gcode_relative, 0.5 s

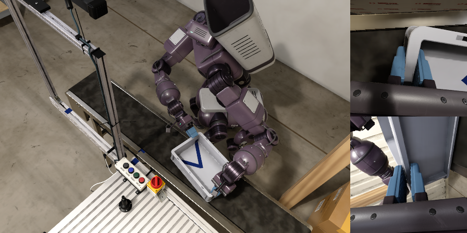R 344 424 76, -53 77 -35, 19 -29 -94, 11. L 262 725 56, 32 20 -93, 57 -82 2, 14. Camera 555 1171 1346, -8 -56 -82, -100 5 6

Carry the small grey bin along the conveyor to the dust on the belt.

T1 G91 G1 X0.2 Y-0.4 Z-1.5 A-0.2 B0.1 C0.3 S6.2
T2 G91 G1 X0.3 Y-0.2 Z-1.2 A0.0 B0.0 C0.0 S0.0
